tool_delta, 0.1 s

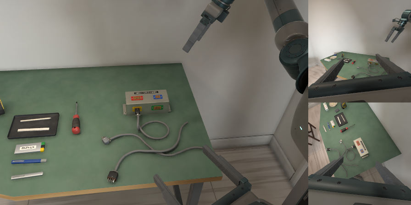R 163 518 917, -41 91 3, 42 16 89, 128. L 89 537 382, -52 8 85, 84 -13 53, 128. Camera 886, 2 67 74, 100 -4 0

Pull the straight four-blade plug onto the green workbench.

R502499519501495509500 L500500500500500500500
